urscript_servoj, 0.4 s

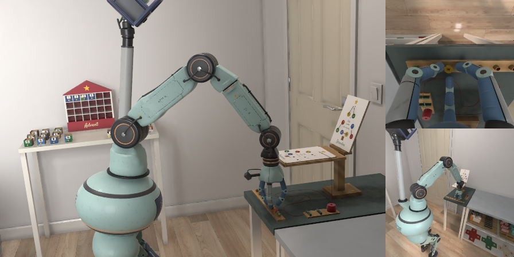R joints 14 39 97 3 36 -86, 488 -126 833, -1 0 -100, 35 94 0, 28, tips 0 -22 147, 19 11 147, -19 11 147. Torso joints 269. Base. Camera 228 -1695 1517, -1 97 -24, 100 -1 -7
servoj([0.2394, 0.6784, 1.7003, 0.0564, 0.6312, -1.4925])
rq_move(205)
set_thumb([0.000, -0.022, 0.147])
set_index([0.019, 0.011, 0.147])
set_middle([-0.019, 0.011, 0.147])
set_torso([0.269])
set_base([0.000, 0.000, 0.0000])

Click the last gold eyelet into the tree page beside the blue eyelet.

servoj([0.2420, 0.6795, 1.6990, 0.0570, 0.6313, -1.4954])
rq_move(224)
set_thumb([0.000, -0.016, 0.147])
set_index([0.014, 0.009, 0.147])
set_middle([-0.015, 0.009, 0.147])
set_base([0.000, 0.000, -0.0001])
